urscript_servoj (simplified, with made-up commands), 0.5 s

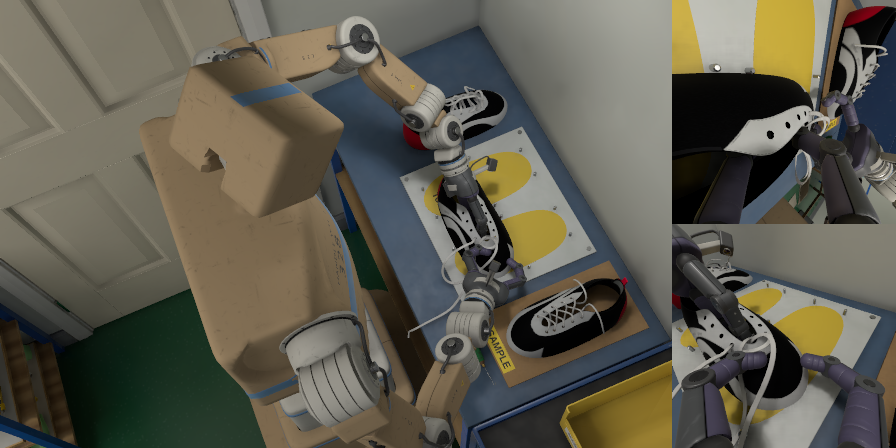R joints 13 19 -55 78 -2 -9 121, 426 -29 44, 63 63 -45, 66 -74 -12, 34, tips 0 -26 130, 0 25 131. L joints 65 18 -119 65 -10 18 -119, 412 37 41, 5 -71 -71, 10 -70 71, 0, tips 0 6 147, 0 -5 148. Torso joints 620. Base. Camera 51 -580 1660, 5 43 -90, 92 -37 -12
right: servoj([0.2332, 0.3282, -0.9606, 1.3658, -0.0360, -0.1500, 2.1174])
right: rq_move(186)
right: set_thumb([0.000, -0.026, 0.130])
right: set_index([0.000, 0.025, 0.131])
left: servoj([1.1407, 0.3120, -2.0819, 1.1317, -0.1670, 0.3180, -2.0700])
left: rq_move(255)
left: set_thumb([0.000, 0.006, 0.147])
left: set_index([0.000, -0.005, 0.148])
set_torso([0.620])
set_base([0.000, 0.000, 0.0000])

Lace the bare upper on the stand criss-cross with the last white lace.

right: servoj([0.2341, 0.3243, -0.9617, 1.3601, -0.0321, -0.1511, 2.1133])
left: servoj([1.1977, 0.3193, -2.0974, 1.1391, -0.2243, 0.3838, -2.0621])
left: set_thumb([0.000, -0.007, 0.141])
left: set_index([0.000, 0.013, 0.139])
set_base([0.000, 0.000, -0.0001])
